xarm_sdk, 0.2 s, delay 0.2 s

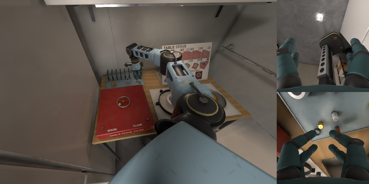R 499 -539 911, -17 -10 -98, 52 -86 0, 26, tips 19 -21 131, 19 21 131, -19 21 131, -19 -21 131. L 156 459 1133, -5 7 -100, 83 -55 -8, 112, tips 19 66 131, 19 -66 131, -19 -66 131, -19 66 131. Base. Head -50 47. Camera 103 -61 1394, 44 -52 -74, -76 -64 0
right.set_servo_cartesian([498.8, -538.8, 910.9, -179.9, 11.7, 31.2])
right.set_gripper_position(194)
right.move_thumb(18.6, -20.8, 130.7)
right.move_index(18.6, 21.0, 131.0)
right.move_middle(-18.6, 21.1, 130.6)
right.move_ring(-18.6, -20.8, 130.8)
left.set_servo_cartesian([156.3, 458.9, 1133.0, -175.6, -1.8, 56.4])
left.set_gripper_position(850)
left.move_thumb(18.6, 66.1, 131.1)
left.move_index(18.6, -66.1, 131.0)
left.move_middle(-18.6, -66.1, 131.0)
left.move_ring(-18.6, 66.1, 131.0)
base.move(0.0, 0.0, 0.0)
head.move(-49.9, 47.4)

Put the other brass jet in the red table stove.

right.set_servo_cartesian([495.6, -535.4, 885.7, -179.9, 11.7, 31.2])
right.set_gripper_position(196)
right.move_thumb(18.5, -20.7, 130.7)
right.move_index(18.6, 21.6, 131.0)
right.move_middle(-18.6, 21.0, 130.7)
right.move_ring(-18.6, -20.7, 130.9)
left.set_servo_cartesian([156.2, 458.9, 1133.0, -175.7, -1.9, 56.4])
